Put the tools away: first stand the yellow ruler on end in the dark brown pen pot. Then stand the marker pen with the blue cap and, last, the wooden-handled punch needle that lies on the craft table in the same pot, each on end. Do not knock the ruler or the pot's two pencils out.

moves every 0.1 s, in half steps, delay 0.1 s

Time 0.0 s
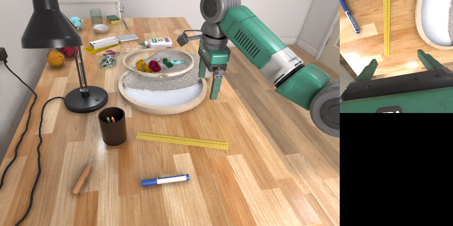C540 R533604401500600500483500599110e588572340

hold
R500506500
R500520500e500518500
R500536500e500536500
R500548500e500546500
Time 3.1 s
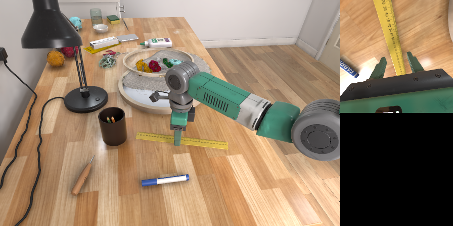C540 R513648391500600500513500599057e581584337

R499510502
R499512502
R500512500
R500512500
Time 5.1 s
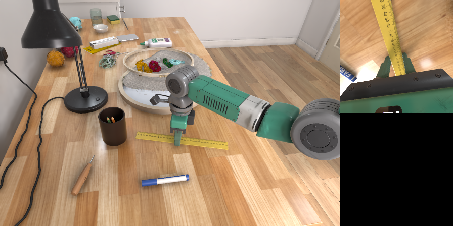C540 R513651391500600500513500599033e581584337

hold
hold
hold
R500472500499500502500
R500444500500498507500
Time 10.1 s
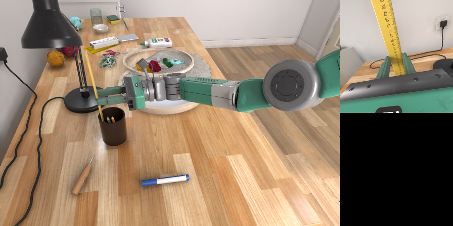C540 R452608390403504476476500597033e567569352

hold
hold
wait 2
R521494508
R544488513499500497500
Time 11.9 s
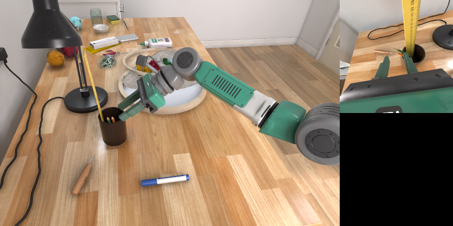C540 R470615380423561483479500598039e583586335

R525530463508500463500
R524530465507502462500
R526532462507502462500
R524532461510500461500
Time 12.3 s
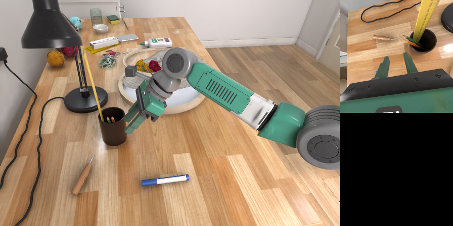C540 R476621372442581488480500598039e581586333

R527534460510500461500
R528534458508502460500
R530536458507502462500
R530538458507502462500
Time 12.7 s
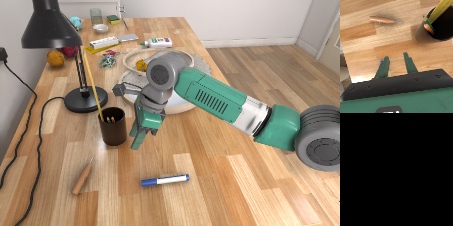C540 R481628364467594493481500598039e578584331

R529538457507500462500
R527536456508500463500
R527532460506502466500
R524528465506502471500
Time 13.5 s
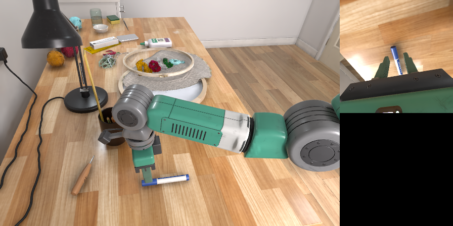C540 R491641348511599502482500598039e569579327

hold
hold
hold
R498516499
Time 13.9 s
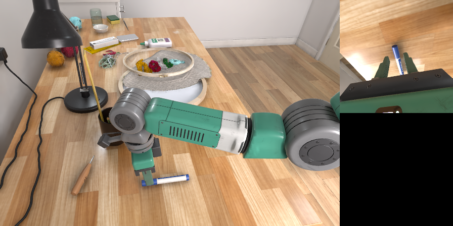C540 R492642348513599502482500598039e568578327

R498530499
R500536500501500503500
R499532502
R500524500
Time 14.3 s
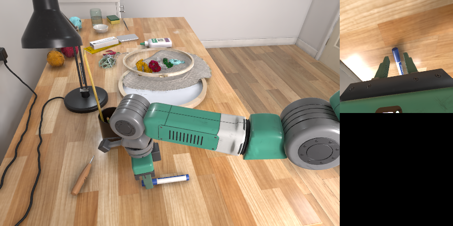C540 R491647348513599502482500598039e568578327

R497514501
hold
R500502500
hold
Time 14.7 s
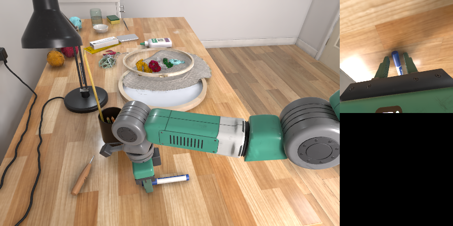C540 R491650348512599502482500598039e567578327

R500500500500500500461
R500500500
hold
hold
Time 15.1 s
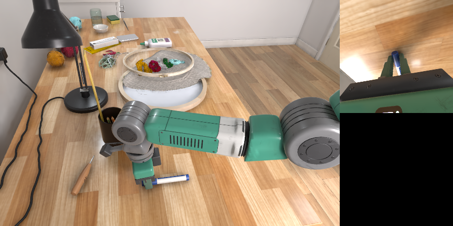C540 R491650348512599502482500598017e567578327

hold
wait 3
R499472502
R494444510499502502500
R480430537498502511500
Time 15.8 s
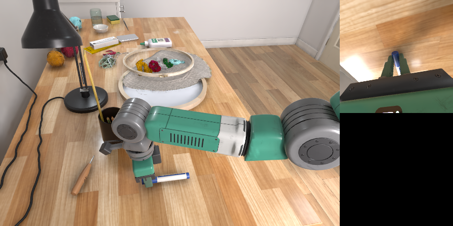C540 R491646348512599502482500598017e568578327

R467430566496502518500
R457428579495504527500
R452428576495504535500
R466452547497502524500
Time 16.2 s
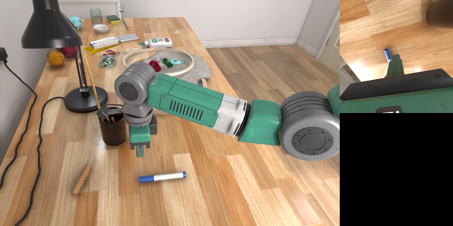C540 R484632361496600499485500599000e567577331

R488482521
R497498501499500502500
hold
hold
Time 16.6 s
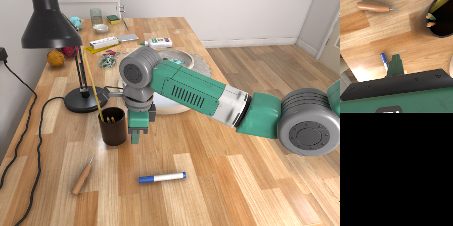C540 R481627365488599498485500599000e567576333

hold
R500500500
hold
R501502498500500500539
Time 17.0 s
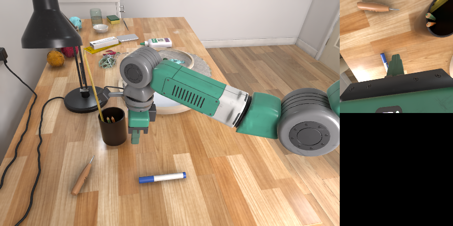C540 R481627365488599498485500599000e568577333

R507516485
R514532466501500498500
R523550446501500494500
R530562436502500489500
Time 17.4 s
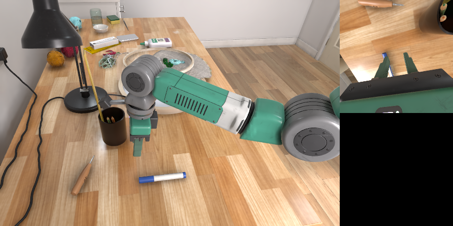C540 R483632361489599499485500599039e569578332

R530554443501498482500
R526536462503498476500
R514516481504498479500
R510506492503500483500
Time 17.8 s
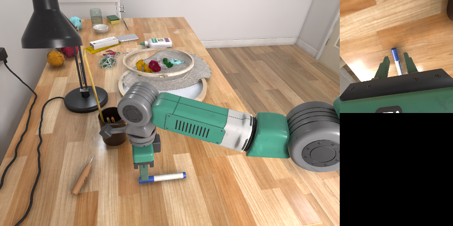C540 R488642351503600500485500599039e571580327

R505500499
hold
R502500501501500498500
hold
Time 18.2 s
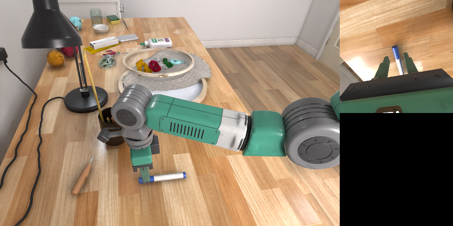C540 R489642350508600501485500599039e568578327

hold
R500516500
R500532500
R500536500
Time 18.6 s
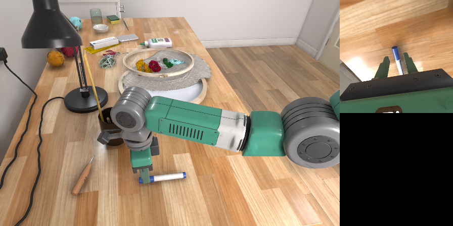C540 R489644350509600502485500599039e568578327

R500530500
R498522499499498502500
R500516500
hold
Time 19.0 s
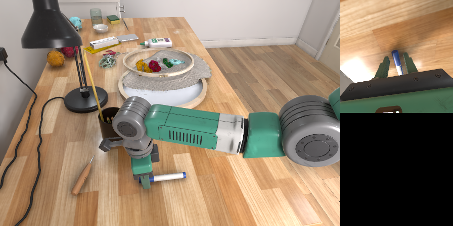C540 R489650350509600501484500599039e567577328

hold
hold
R500500500500500500461
hold
hold
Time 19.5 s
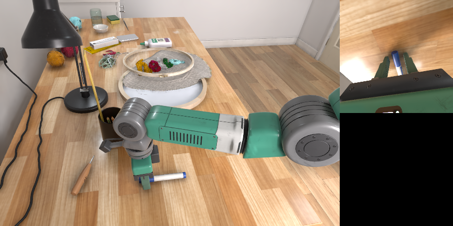C540 R489650350508600501484500599036e567577328

hold
hold
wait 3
R499474502
R494446506500502504500
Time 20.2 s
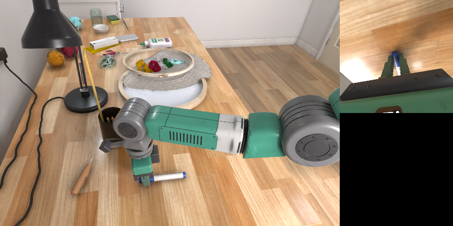C540 R489650350508600501484500599017e567577328

R482430517497502517500
R474428531495500527500
R471426541494500534500
R467430543493502538500
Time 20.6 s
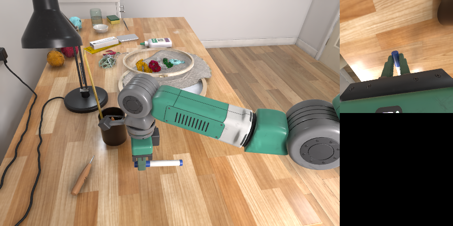C540 R485636355495600499484500599017e570580328

R467434543495502539500
R470436542495502539500
R471438541493500538500
R473440540493500538500
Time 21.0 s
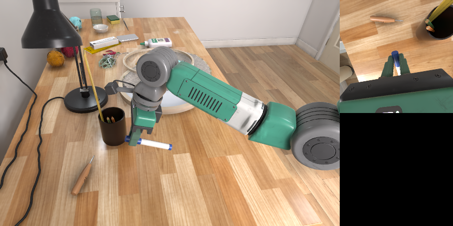C540 R479622363467594496486500599017e575583330

R475444541495502539500
R477446538494502541500
R479448539494502541500
R479450539495500539500
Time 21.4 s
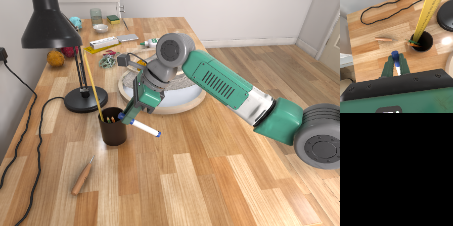C540 R474610372442581492486500599017e579584332

R480456537496500537500
R481458535493502538500
R482460534493502538500
R484464535495502539500
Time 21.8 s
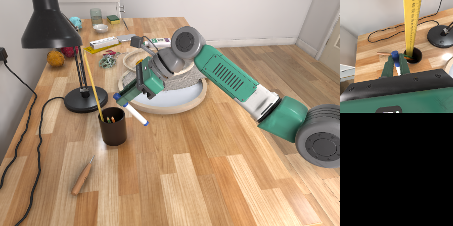C540 R470600379423562490487500599017e581586334

R484468535495502539500
R485474533495500539500
R481476531495500539500
R482480529495500539500
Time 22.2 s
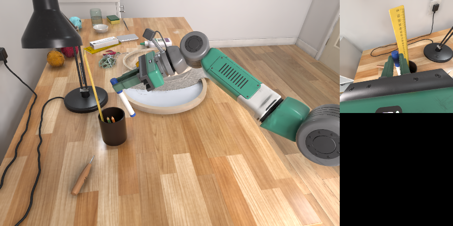C540 R467594386408538489487500599017e583586335

R486488527494502536500
R491496523496502533500
R497506512497502524500
R503512507498500515500
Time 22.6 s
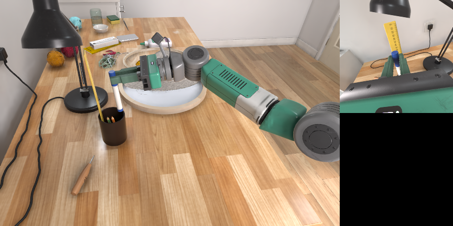C540 R464592392402514489488499599017e583586337

R506512501499500509500
hold
hold
hold
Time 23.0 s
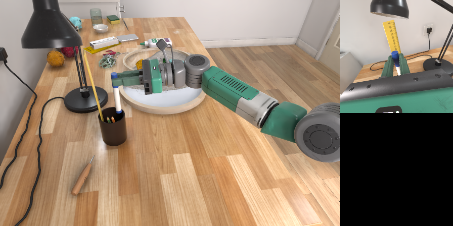C540 R465594392401508489489499599017e584586337

R500520500
R500542500
R500556500
R500558500
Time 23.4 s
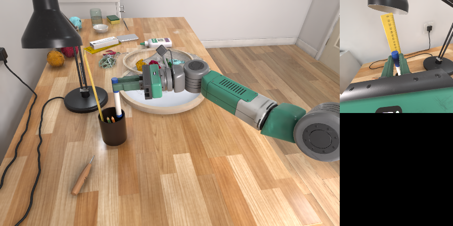C540 R465599392401508489489499599017e583586337

R498560499
R499562497
R500556496
R501548494
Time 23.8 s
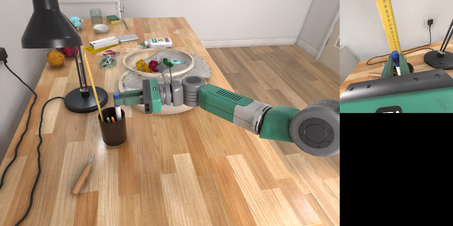C540 R465612392401508489489499599017e582584339

R498536492
R499530490
R499524490
R501520494
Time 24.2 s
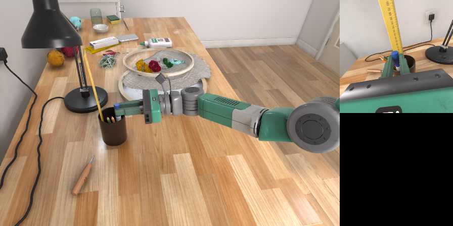C540 R464619390401508489489499599017e580583340

R499510497
hold
hold
R500500500500498500510
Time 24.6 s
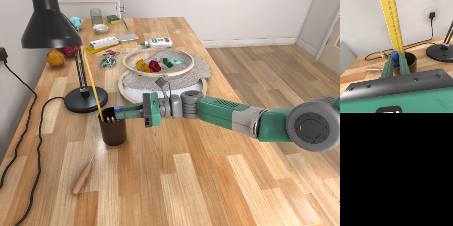C540 R464621389401508489489499599017e580583340

R500500500500498500509
R499498502500500500500
R500500500
hold
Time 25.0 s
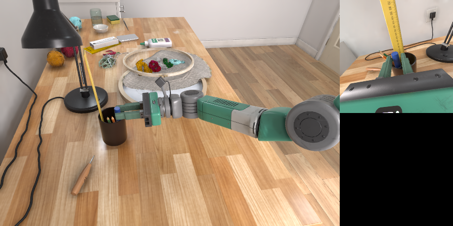C540 R464621389401508488488499599026e580583340

hold
hold
R524492503
R546482505500498500500
R553476490502492492500
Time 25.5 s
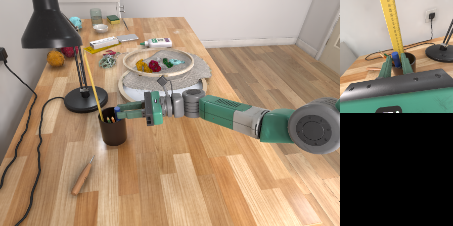C540 R467620390401509488488499599026e581584339

R536470472505486484500
R515470456507480476500
R501472449509476473518
R490472447512474472500
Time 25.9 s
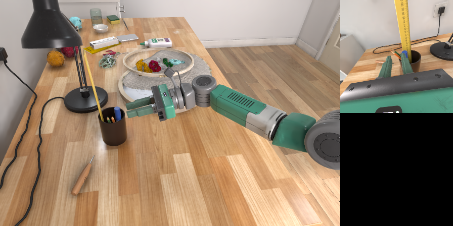C540 R474614383405522478477498597026e590589335

R490474447512474472500
R491474445515474472500
R493472446517474473500
R493472446518474474500
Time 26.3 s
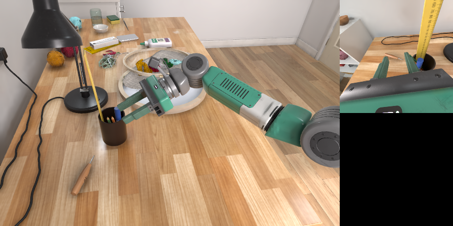C540 R472609372417543465459495591044e587588335

R493472446518474474500
R493470446519474476500
R493470449519474476500
R495474450520476479500
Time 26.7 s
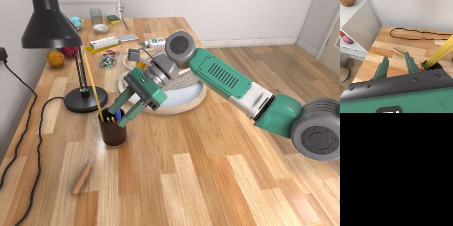C540 R470603361434562458442492581044e580584337

R492476455519480481500
R496482465516484486500
R496486479511488490500
R501494491
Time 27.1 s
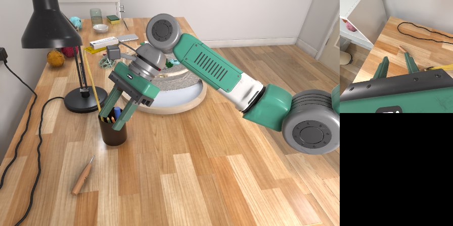C540 R469598353447575459431491572044e573580337

hold
hold
hold
hold
R500506500e498506499
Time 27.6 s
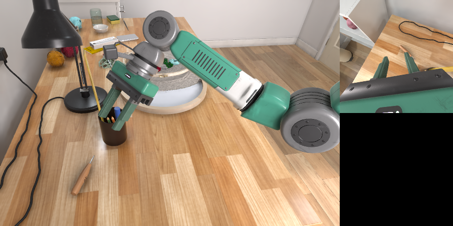C540 R469598352449576459430491570044e572579337

R500516500e498516499
R500528500e500530500
R500538500e500540500
R500550500e500546500
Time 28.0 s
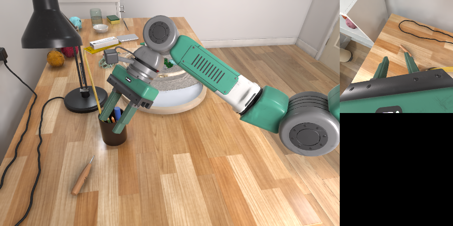C540 R469601352449576459430491570044e572582337

R500558500e503548499
R500552500e503546499
R500544500e500544500
R498542499e500544500
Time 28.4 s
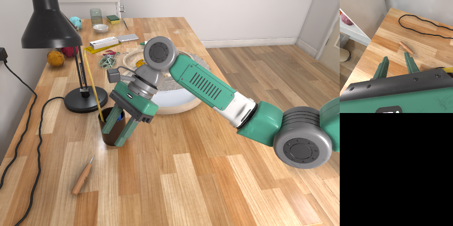C540 R469612352449576459430491570044e572592337

R500544500e500544500
R500542500e500542500
R500540500e500542500
R501542498e500542500
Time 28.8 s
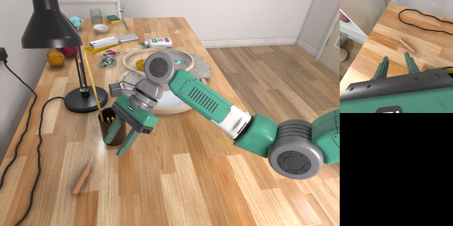C540 R469621352449576459430491570044e572601337

R500542500e500542500
R500542500e500542500
R500542500e500542500
R500540500e500542500
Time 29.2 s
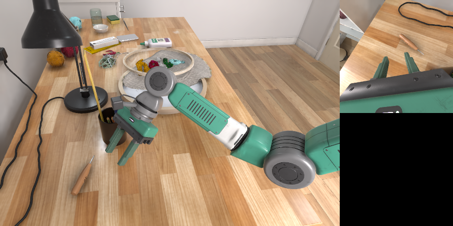C540 R469630352449576459430491570044e572610337

R500540500e500542500
R500540500e500542500
R500538500e500542500
R500532500e497540501
